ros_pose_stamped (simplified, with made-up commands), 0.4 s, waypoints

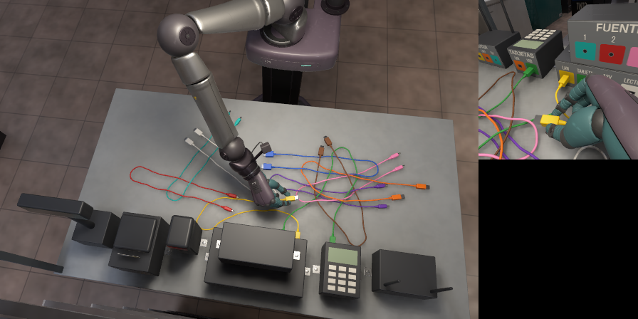R 535 83 860, -11 70 -71, 98 21 5, 3, tips 15 34 125, 16 59 126, 6 45 64, -10 41 57, -22 41 52. Base. Camera 884 68 1950, -38 -13 -91, -17 98 -7
pose: {position: {x: 0.5352, y: 0.0825, z: 0.8601}, orientation: {x: -0.575, y: -0.723, z: -0.259, w: 0.282}}
gripper: {position: 0.0026}
thumb: {thumb_x: 0.0154, thumb_y: 0.0341, thumb_z: 0.1252}
index: {index_x: 0.0156, index_y: 0.0588, index_z: 0.1263}
middle: {middle_x: 0.0062, middle_y: 0.0446, middle_z: 0.0635}
ring: {ring_x: -0.0097, ring_y: 0.0412, ring_z: 0.0570}
little: {little_x: -0.0217, little_y: 0.0412, little_z: 0.0517}
base: {forward: 0.0000, left: 0.0000, turn_left: 0.000}

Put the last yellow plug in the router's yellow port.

pose: {position: {x: 0.5348, y: 0.0805, z: 0.8606}, orientation: {x: -0.574, y: -0.723, z: -0.259, w: 0.282}}
gripper: {position: 0.0000}
thumb: {thumb_x: 0.0162, thumb_y: 0.0484, thumb_z: 0.1210}
index: {index_x: 0.0180, index_y: 0.0452, index_z: 0.1221}
middle: {middle_x: 0.0062, middle_y: 0.0448, middle_z: 0.0632}
ring: {ring_x: -0.0106, ring_y: 0.0422, ring_z: 0.0560}
little: {little_x: -0.0215, little_y: 0.0414, little_z: 0.0515}
base: {forward: 0.0065, left: 0.0237, turn_left: 0.000}
